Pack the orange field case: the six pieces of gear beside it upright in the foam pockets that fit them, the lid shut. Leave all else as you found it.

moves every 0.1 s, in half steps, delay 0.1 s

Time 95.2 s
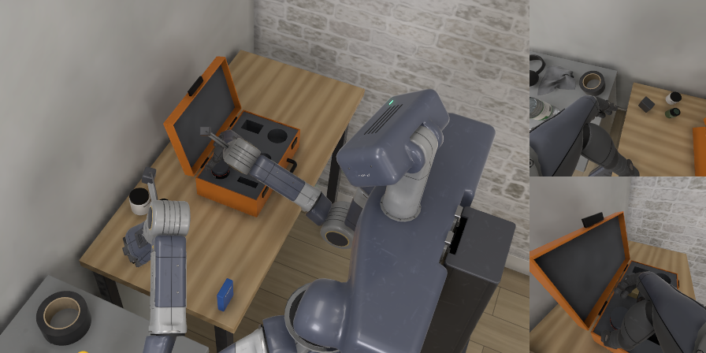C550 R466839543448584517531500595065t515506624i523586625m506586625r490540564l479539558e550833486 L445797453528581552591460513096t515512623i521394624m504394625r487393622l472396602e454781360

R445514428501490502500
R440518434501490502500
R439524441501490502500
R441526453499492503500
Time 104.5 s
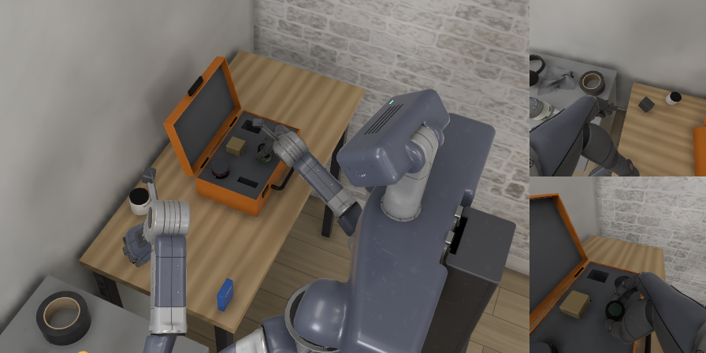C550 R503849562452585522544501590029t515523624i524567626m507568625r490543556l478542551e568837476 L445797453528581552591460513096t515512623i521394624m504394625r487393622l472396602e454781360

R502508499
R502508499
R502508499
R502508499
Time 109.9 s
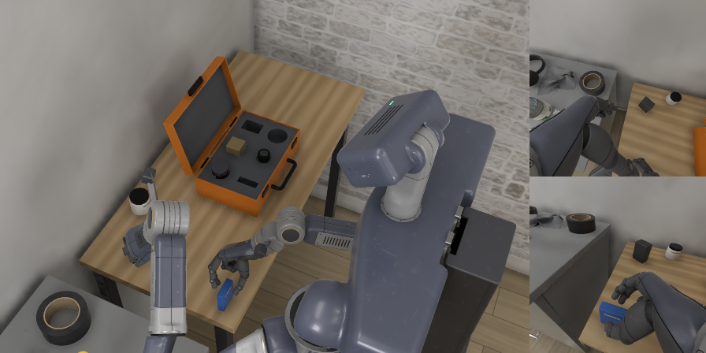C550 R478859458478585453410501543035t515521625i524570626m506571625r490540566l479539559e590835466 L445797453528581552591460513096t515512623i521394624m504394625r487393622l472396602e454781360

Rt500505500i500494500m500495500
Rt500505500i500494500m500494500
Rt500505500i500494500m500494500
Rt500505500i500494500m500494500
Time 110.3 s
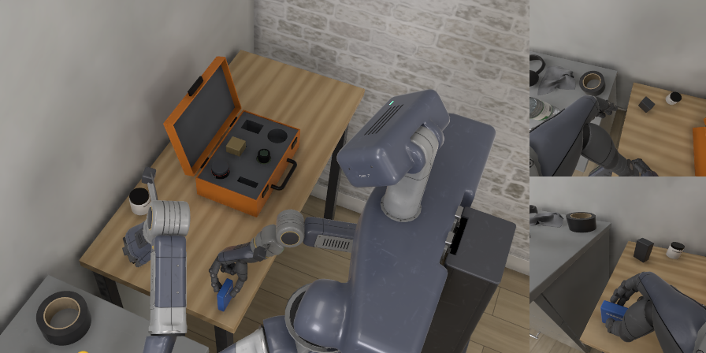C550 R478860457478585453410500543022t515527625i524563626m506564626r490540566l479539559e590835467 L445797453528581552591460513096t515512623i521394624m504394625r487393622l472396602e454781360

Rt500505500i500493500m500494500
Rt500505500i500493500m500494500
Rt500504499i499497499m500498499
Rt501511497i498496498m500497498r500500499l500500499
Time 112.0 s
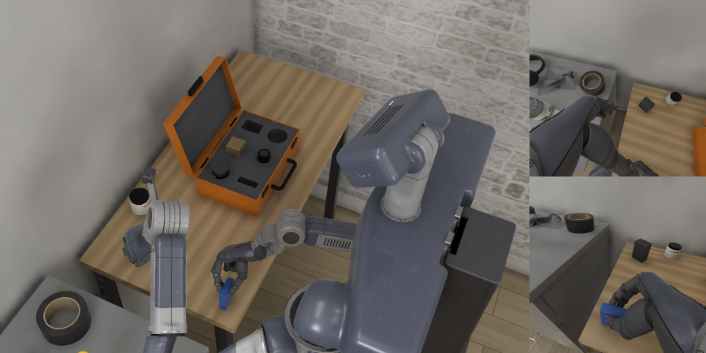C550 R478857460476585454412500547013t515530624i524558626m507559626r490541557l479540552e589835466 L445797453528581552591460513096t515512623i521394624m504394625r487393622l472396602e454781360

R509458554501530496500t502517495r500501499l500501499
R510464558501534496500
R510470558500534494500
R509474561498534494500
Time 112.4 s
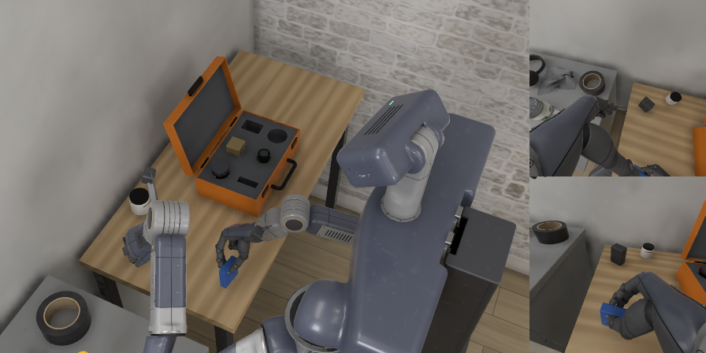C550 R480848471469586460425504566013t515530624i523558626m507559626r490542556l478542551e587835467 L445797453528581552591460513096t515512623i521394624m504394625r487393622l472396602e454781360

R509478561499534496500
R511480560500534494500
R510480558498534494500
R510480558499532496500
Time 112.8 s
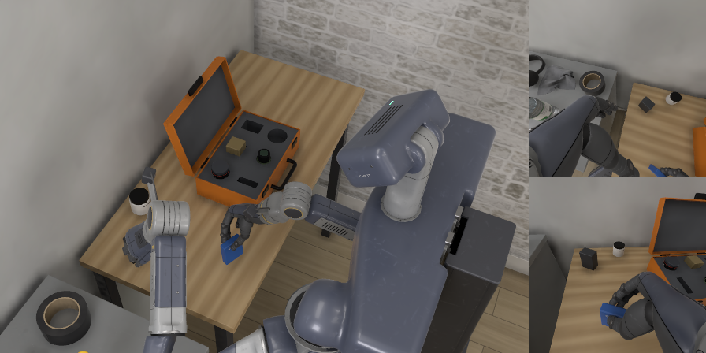C550 R481844485463587468445507583013t515530624i523558626m507559626r490542556l478542551e582837468 L445797453528581552591460513096t515512623i521394624m504394625r487393622l472396602e454781360

R513480559498532494500
R513482559496534495500
R512482557497534497500
R513482559498534494500
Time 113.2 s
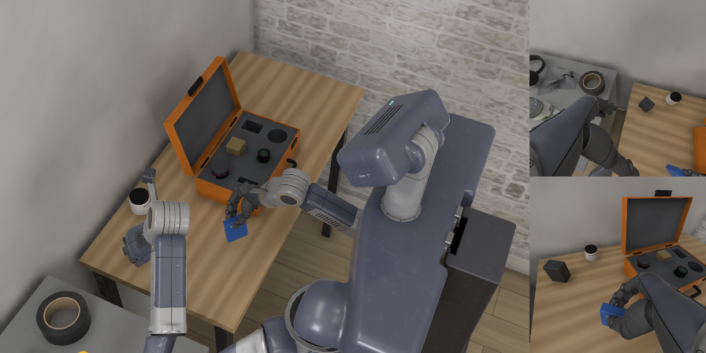C550 R483840499458588476469511594013t515530624i523558626m507559626r490542556l478542551e575837472 L445797453528581552591460513096t515512623i521394624m504394625r487393622l472396602e454781360

R513482559496534495500
R512484557497532497500
R515486559497532497500
R515486560495534498500
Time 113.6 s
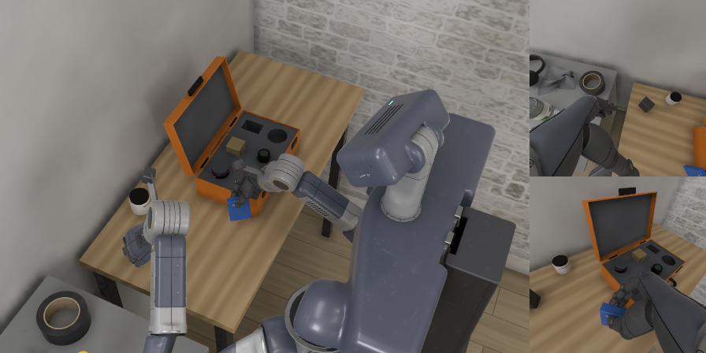C550 R486836512456589485494514599013t515530624i523558626m507559626r490542556l478542551e567837476 L445797453528581552591460513096t515512623i521394624m504394625r487393622l472396602e454781360

R515488559495534498500
R515492559497534497500e467494533
R513494561495534498500
R514500563495534498500
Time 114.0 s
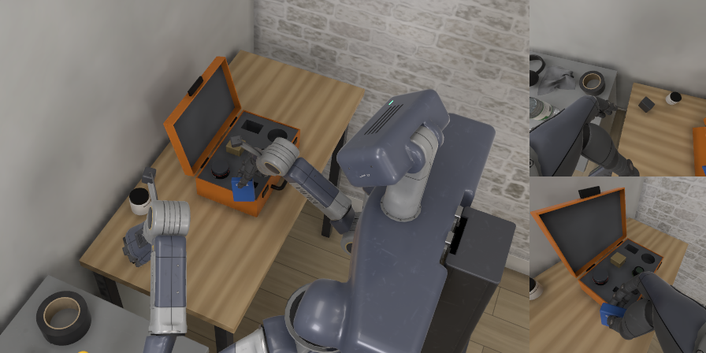C550 R489834526455589493521518596013t515530624i523558626m507559626r490542556l478542551e560836483 L445797453528581552591460513096t515512623i521394624m504394625r487393622l472396602e454781360

R515504559495532498500
R515510554496530499500
R513514548496526499500
R508518535497520499500
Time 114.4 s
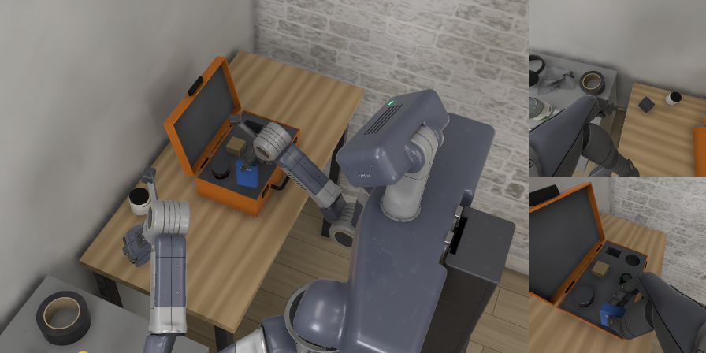C550 R491836540455589500543522587013t515530624i523558626m507559626r490542556l478542551e555835487 L445797453528581552591460513096t515512623i521394624m504394625r487393622l472396602e454781360

R506518521500514500500
R504510511
hold
R502500499500500500500
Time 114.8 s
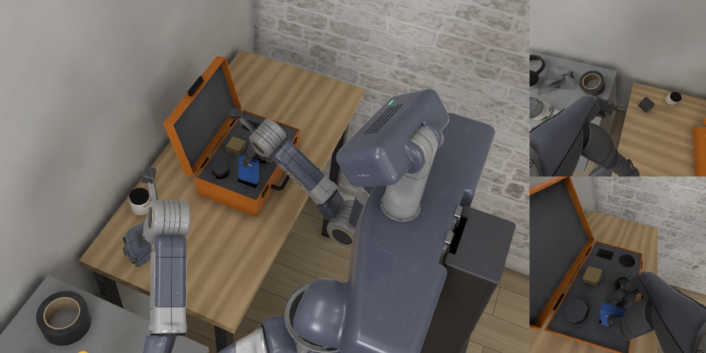C550 R492839544455589503551522583013t515530624i523558626m507559626r490542556l478542551e555835487 L445797453528581552591460513096t515512623i521394624m504394625r487393622l472396602e454781360

R501498497
R501498497
R502502499
R502508499498498501500
R502510499
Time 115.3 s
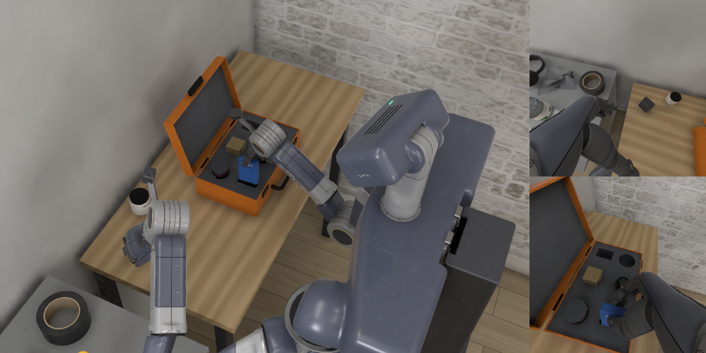C550 R492840544455589502550523583013t515530624i523558626m507559626r490542556l478542551e555835487 L445797453528581552591460513096t515512623i521394624m504394625r487393622l472396602e454781360

R502510499
R500508500
R499506503
R499504504
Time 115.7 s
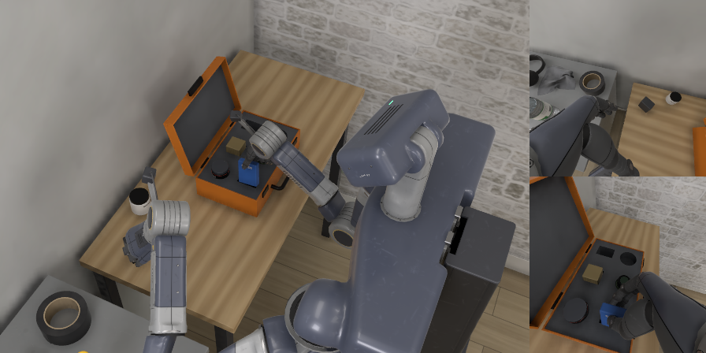C550 R492843544455589502550523583013t515530624i523558626m507559626r490542556l478542551e556835486 L445797453528581552591460513096t515512623i521394624m504394625r487393622l472396602e454781360

R500502506t503517495i499491497m499491496r500501500
R498502507503500501500
R499504503507500502500
R501506497511498500500
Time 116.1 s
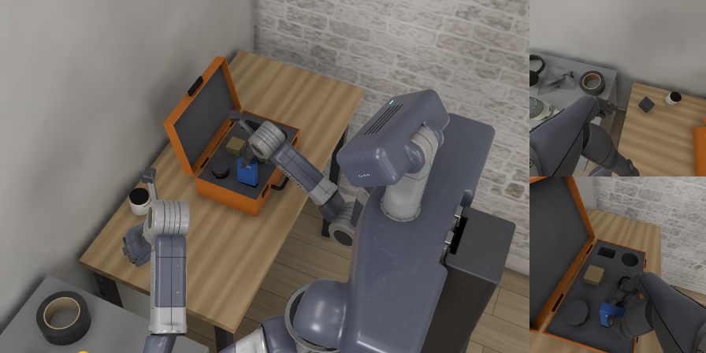C550 R491844546455589504550522584013t516530624i524558626m507558626r490543556l478542551e557835486 L445797453528581552591460513096t515512623i521394624m504394625r487393622l472396602e454781360

R504506492513498502500
R502508489513498502500
R502508489513498502500
R503506490513500502500
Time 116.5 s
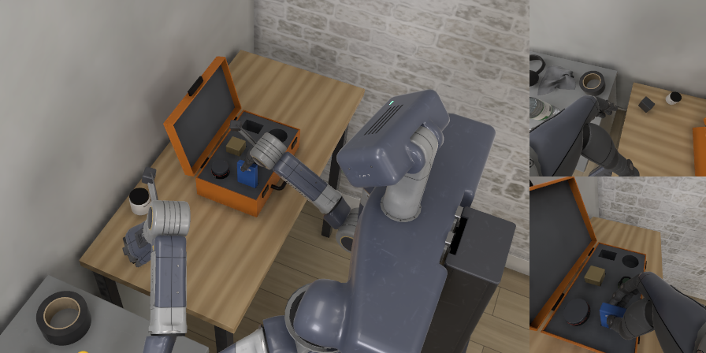C550 R491845544454588512548513587013t516530624i524558626m506558626r490543556l478542551e561837482 L445797453528581552591460513096t515512623i521394624m504394625r487393622l472396602e454781360

R503506490513500500500
R503508490511498500500
R503508490509498501500
R503508490509498501500
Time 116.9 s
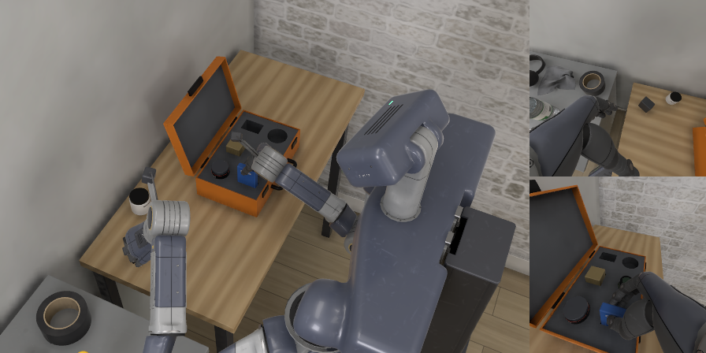C550 R492847542454587519547506588013t516530624i524558626m507558626r490543556l478542551e566837478 L445797453528581552591460513096t515512623i521394624m504394625r487393622l472396602e454781360

R502508493509498501500
R502510493506500500500
R502510495
R502508499501500502500
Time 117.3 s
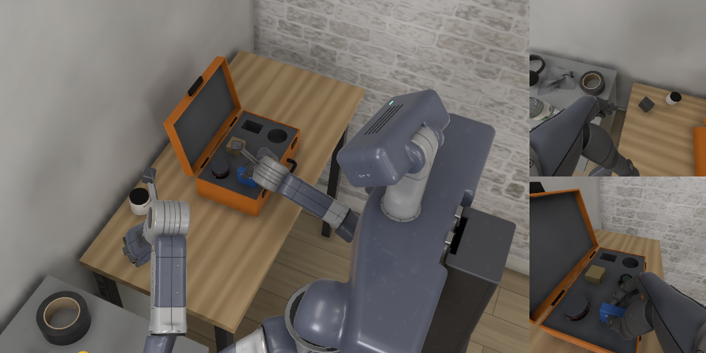C550 R492849541454586523547502588013t516530624i524558626m507559626r490543556l478542551e568838476 L445797453528581552591460513096t515512623i521394624m504394625r487393622l472396602e454781360

R503508501
R504508499
R502508499
R502510499
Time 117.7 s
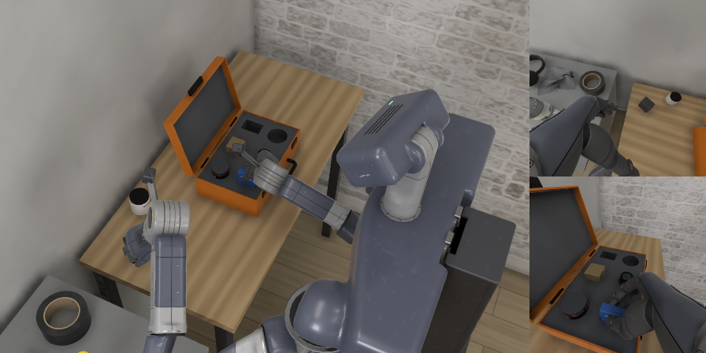C550 R492851541453585523547502588013t516530624i524558626m507558626r490543556l478542551e569838475 L445797453528581552591460513096t515512623i521394624m504394625r487393622l472396602e454781360

R502510499
R502508499
R502508499
R502508499
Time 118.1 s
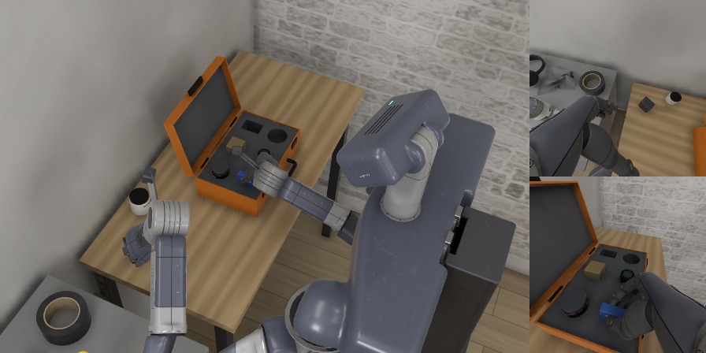C550 R492854541453585523547502588013t516530624i524558626m507558626r490543556l478542551e570838475 L445797453528581552591460513096t515512623i521394624m504394625r487393622l472396602e454781360

R502506499
hold
hold
R502496499t501515496i499492497m499493497
R502492499t500506499i499497499m500497499
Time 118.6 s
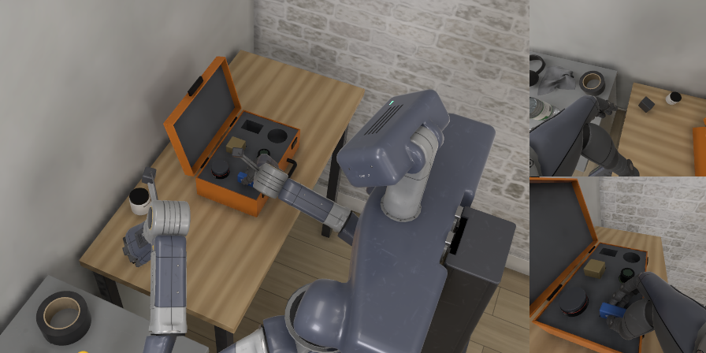C550 R492854541453585523547502588013t516530625i524558626m506559626r490543556l478542551e570838475 L445797453528581552591460513096t515512623i521394624m504394625r487393622l472396602e454781360

R502484499t500499500i500501500m500501500
R502474499t500499500i500502500m500502500
R502460499t500498500i500503500m500503500
R499452496500498500500t501497500i500504500m500504500
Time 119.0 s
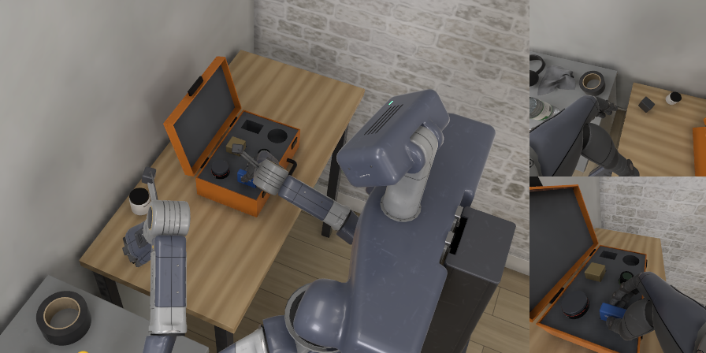C550 R492849541453585523547502588018t515528625i525560626m506561626r490543556l478542551e568838476 L445797453528581552591460513096t515512623i521394624m504394625r487393622l472396602e454781360

R477454483500488500500t500491500i499513500m500511500r500498503l500499503
R452462466502476499500t500484499i499519499m500518499r500497504
R436474457503468501500t500479499i499523499m500523499r500498506l501498506
R430486453501464504500t500486500m500516500r500500504l501499503
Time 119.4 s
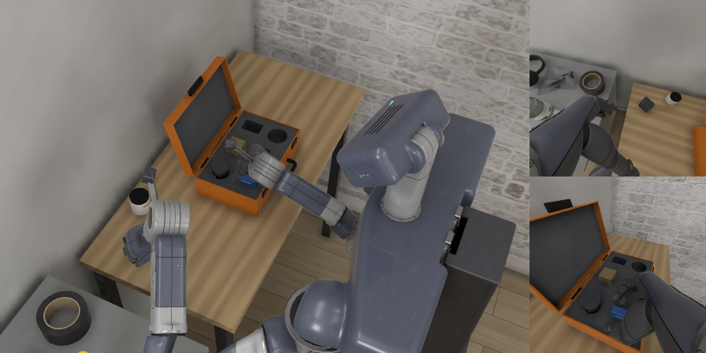C550 R482841535450585516532501595052t515512624i524580626m506579625r490540560l478540554e563837479 L445797453528581552591460513096t515512623i521394624m504394625r487393622l472396602e454781360

R429494451501464504500t500494500i500508500r500500503l500500502
R429498451501464502500m500502500r500500502l500500502
R429504451501464502500r500500502
R430504453501466504500r500500502
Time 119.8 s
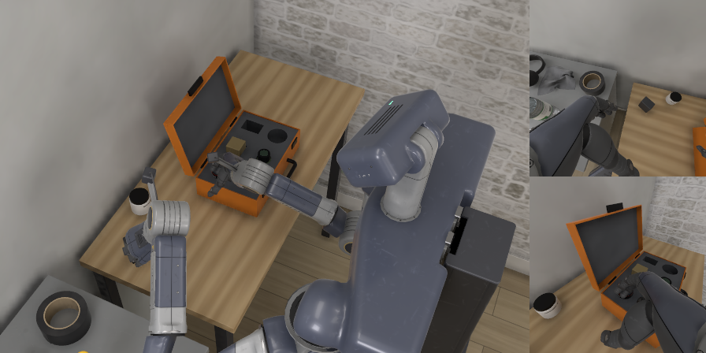C550 R465840524446584502505501600066t515506624i523588625m506587625r490540564l478539558e559836482 L445797453528581552591460513096t515512623i521394624m504394625r487393622l472396602e454781360

R430504453499466504500r500500502l500500502
R427504452499464504500
R427508452501464502500
R429508451501464502500
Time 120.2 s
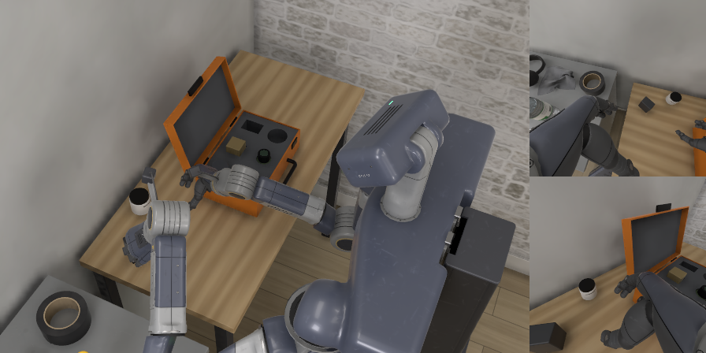C550 R448842512446583487477501597066t515506624i523588625m506587625r490540566l478539559e553835485 L445797453528581552591460513096t515512623i521394624m504394625r487393622l472396602e454781360

R427508452499464504500e466486523
R428512454499466504500e462482524
R431514457499470503500
R438516458499472503500
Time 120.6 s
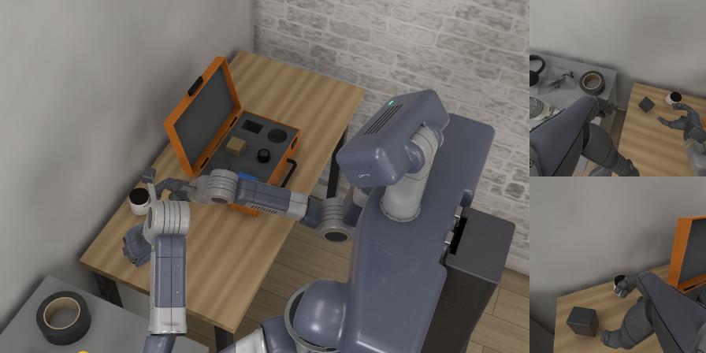C550 R432845501450582473453500588066t515506624i523588626m507587625r490540566l478539559e544831489 L445797453528581552591460513096t515512623i521394624m504394625r487393622l472396602e454781360

R455518469499480503500
R472518480499490503500
R488510491501496502500
hold
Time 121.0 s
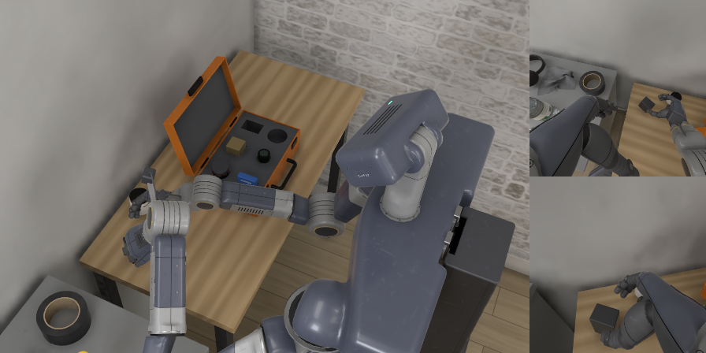C550 R424849496452581468444500583066t515506624i523588626m506587625r490540566l478539559e540829490 L444797453528581552591460513096t515512623i521394624m504394625r487393622l472396602e454781360

hold
hold
hold
R496514495t500505500i500495500m500495500
R488528490
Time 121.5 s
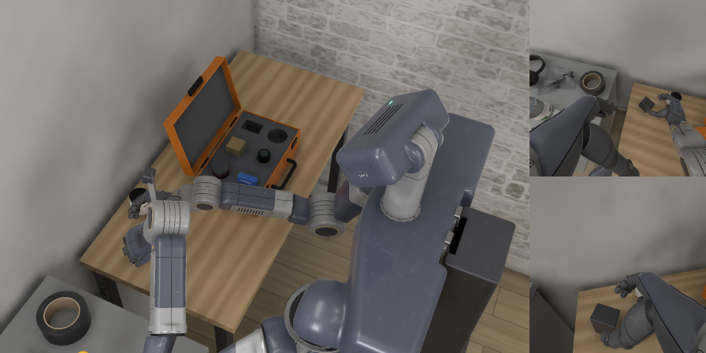C550 R424850496451581468444500583064t515507624i523586626m506586625r490540566l478539559e540829490 L445797453528581552591460513096t515512623i521394624m504394625r487393622l472396602e454781360

R485532488t500505500m500495500
R486532490t500504500i500495500m500495500
R488526491t500504500i500495500m500495500
R493516492t500504500i500495500m500495500
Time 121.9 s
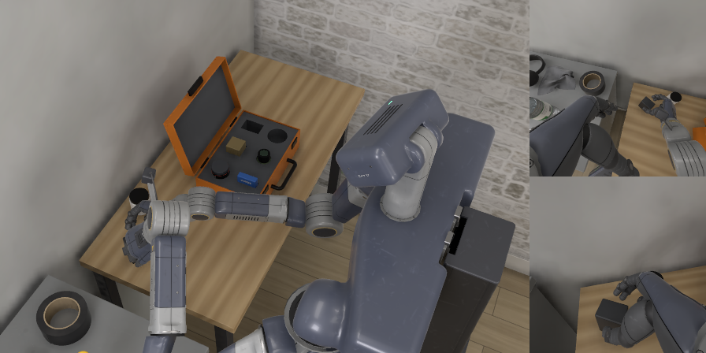C550 R420857493452581468444500583052t516513624i523580626m506579625r490540566l478539559e538828489 L444797453528581552591460513096t515512623i521394624m504394625r487393622l472396602e454781360

R499508496t499504500i500495500m500495500
Rt499504500i500495500m500495500
Rt500504500i500495500m500495500
Rt500504500i500495500m500495500
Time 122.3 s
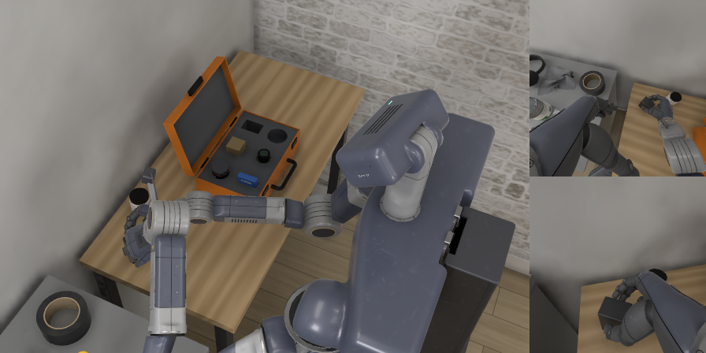C550 R420858493451581468444500583041t515518624i523574626m506573625r490540566l478539559e538828489 L445797453528581552591460513096t515512623i521394624m504394625r487393622l472396602e454781360

Rt500504500i500495500m500495500
Rt500504500i500494500m500495500
Rt500501500i500499500m500499500
Rt501508499i500497499m500497499r500500499l501500499
Rt501516497i499494498m500494497r500500497l501500497
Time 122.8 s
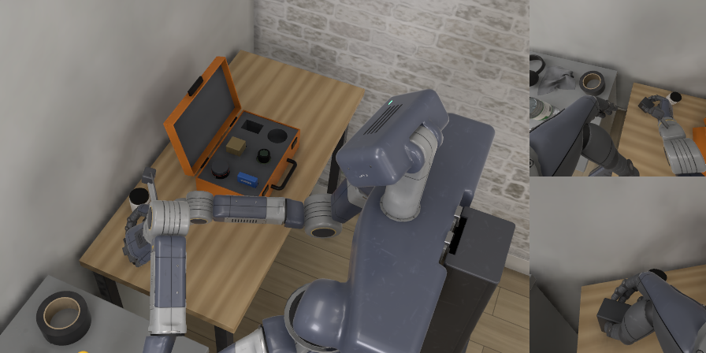C550 R420858493451581468444500583036t515519625i524570626m506570626r490540566l478539559e538828489 L445797453528581552591460513096t515512623i521394624m504394625r487393622l472396602e454781360

Rt501520495i499491497m499491496
Ri499491498r500500497l501500497
Rt501519495i499489498m499490497r500500497
Rm500490497l500500498
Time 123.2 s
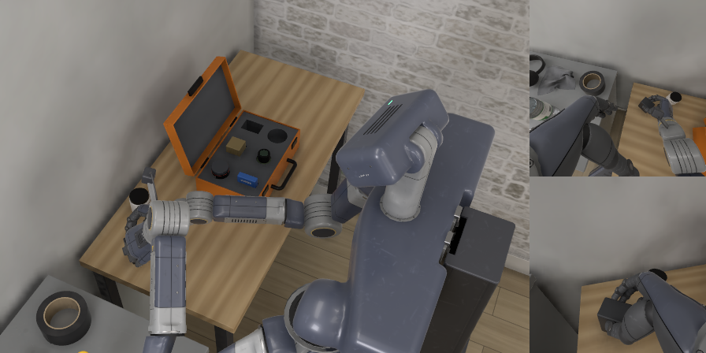C550 R420858493451581468444500583033t515522624i523569625m506570625r490540562l479540556e538828489 L444797453528581552591460513096t515512623i521394624m504394625r487393622l472396602e454781360

Rr500500497l500500498
hold
Rr500501497l500501498
R503494501
R512476510500504500500
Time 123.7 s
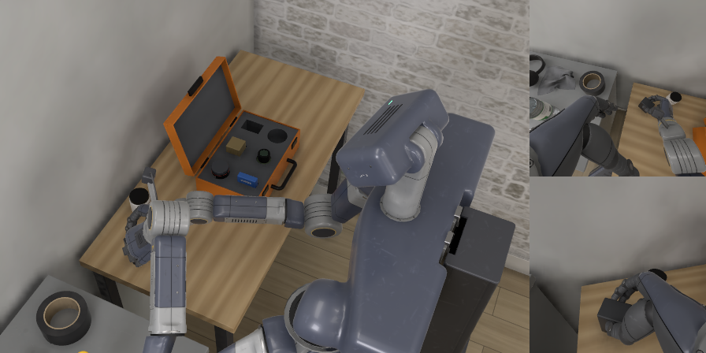C550 R420858493451581468444500583033t515521624i524569626m506569625r490541558l479540553e538828489 L445797453528581552591460513096t515512623i521394624m504394625r487393622l472396602e454781360

R523456522499508498500r499501498l500501498
R541444536499512498500
R554442551499518498500
R561448559499520496500t503519495r500502499
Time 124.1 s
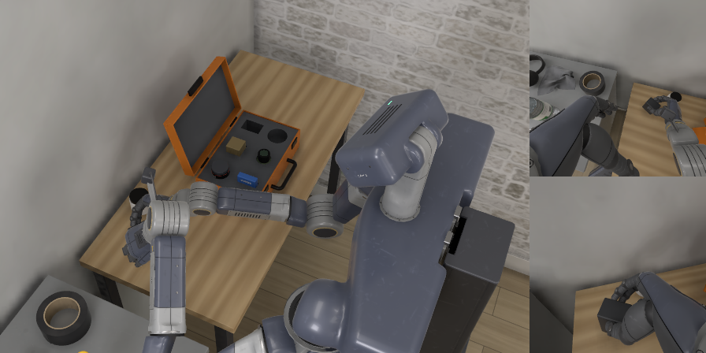C550 R426849499450582471451501587033t514521624i524569626m506569625r490542556l478541551e542830489 L444797453528581552591460513096t515512623i521394624m504394625r487393622l472396602e454781360

R565454562497522497500
R565458564497522497500
R565460564499522496500e515504512
R564460566499522496500
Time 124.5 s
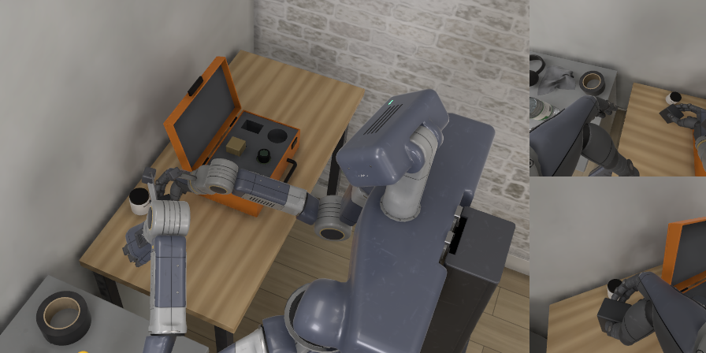C550 R440839513448582478466503594033t515521624i524569626m506569625r490543556l478541551e547832490 L445797453528581552591460513096t515512623i521394624m504394625r487393622l472396602e454781360

R564462566499522496500
R565466568499522496500
R563468569497522497500
R562470571497524497500
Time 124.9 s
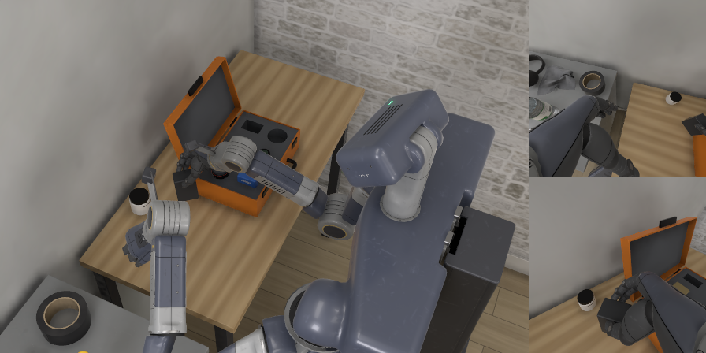C550 R454831529447584486483505598033t515521624i524569626m506569625r490543556l478541551e549832492 L445797453528581552591460513096t515512623i521394624m504394625r487393622l472396602e454781360

R560472574497524497500
R557478575497522497500
R555482578497522497500
R554486580499524496500
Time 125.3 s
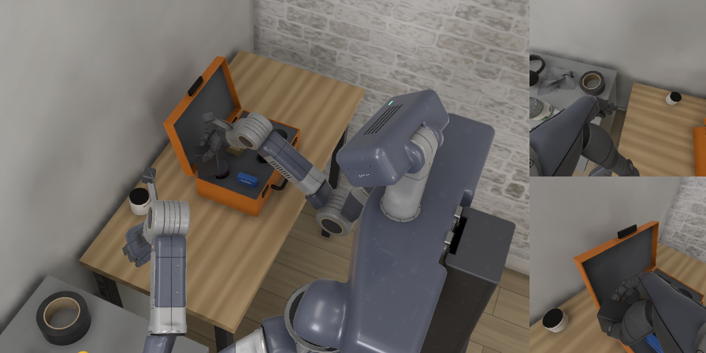C550 R467826546447584493501508600033t515521624i524569626m506569625r490543556l478541551e548831495 L445797453528581552591460513096t515512623i521394624m504394625r487393622l472396602e454781360

R552490581499524496500
R551496582497522497500e499486532
R549500584495522498500
R547504585497522499500
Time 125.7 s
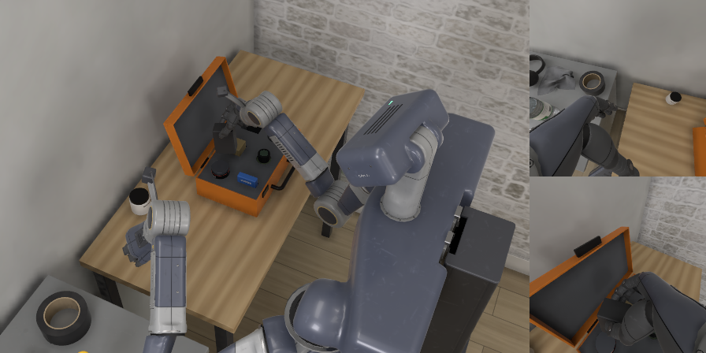C550 R478825565449586500518511598033t515521624i524569626m506569625r490543556l478541551e548828502 L445797453528581552591460513096t515512623i521394624m504394625r487393622l472396602e454781360

R547510583497522499500
R546516581497522499500
R544522580497522499500
R538530571497520499500
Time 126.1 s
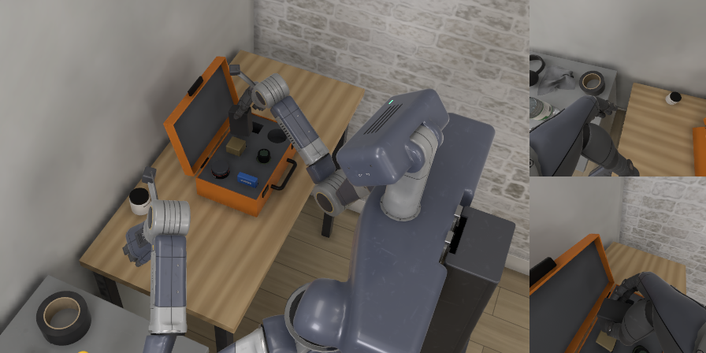C550 R488829584450586506535513593033t515521624i524569626m506569625r490543556l478541551e547825507 L445797453528581552591460513096t515512623i521394624m504394625r487393622l472396602e454781360

R532532559497518499500
R523530541499512498500
R514522522500508500500
R509510507
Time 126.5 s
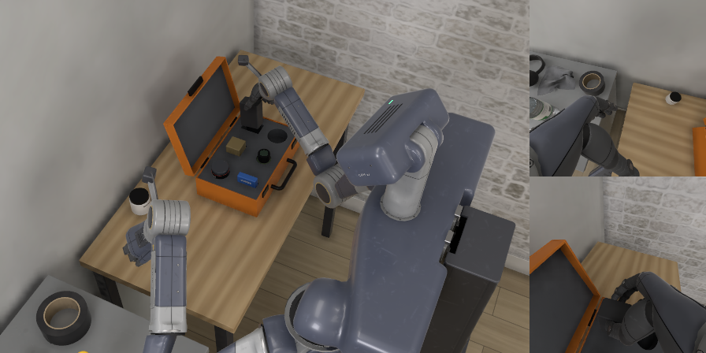C550 R494836596452587510545515588033t515521624i524569626m506569625r490543556l478541551e548824509 L445797453528581551591460513096t515512623i521394624m504394625r487393622l472396602e454781360

R504502499
R501498497
hold
hold
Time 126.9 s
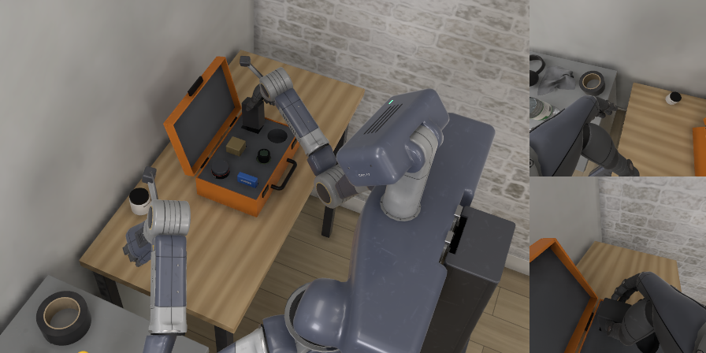C550 R495837597452587511546515587033t515521624i524569626m506569625r490543556l478541551e548824509 L445797453528581551591460513096t515512623i521394624m504394625r487393622l472396602e454781360

hold
R501496496
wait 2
R501496497
hold
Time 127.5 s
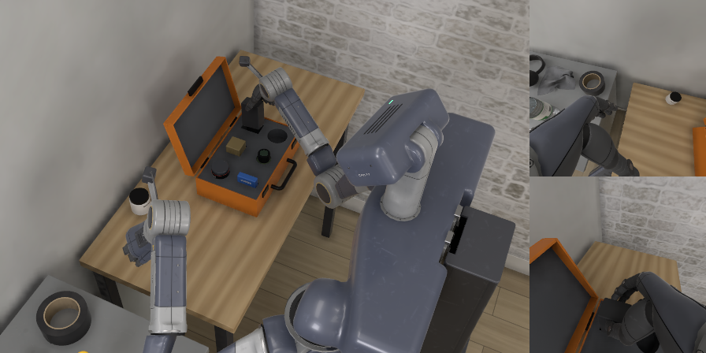C550 R495837596452587511546515588033t515521624i524569626m506569625r490543556l478541551e548824509 L445797453528581551591460513096t515512623i521394624m504394625r487393622l472396602e454781360

hold
R501500497
R501504497502500499500
R501508497502498499500
R500508500
R502506499
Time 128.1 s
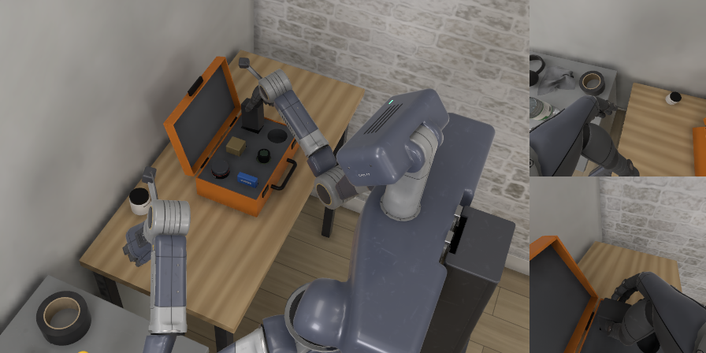C550 R494839596452587511545514588033t515521624i524569626m506569625r490543556l478541551e548825509 L445797453528581551591460513096t515512623i521394624m504394625r487393622l472396602e454781360

R501504502
R499502504
R500500506
R499502504502500499500
